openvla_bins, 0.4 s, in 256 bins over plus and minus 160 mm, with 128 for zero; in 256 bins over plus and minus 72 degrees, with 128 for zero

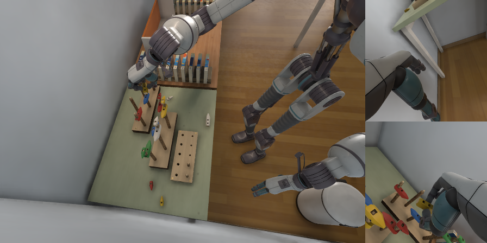R -170 -150 811, 1 35 94, -99 16 -5, 7, tips 24 37 133, 27 74 135, 9 55 79. L 425 325 896, 8 46 89, 96 -28 6, 119, tips 21 14 152, 30 -130 154, 6 -130 154. Base. Camera 1627, -8 -46 -89

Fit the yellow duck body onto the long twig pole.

80 143 130 130 141 153 0 128 128 128 128 128 128 128 128 128 128 128 128 128 128 128 255 128 128 128 128 128 128 128 128 128 128 128 128
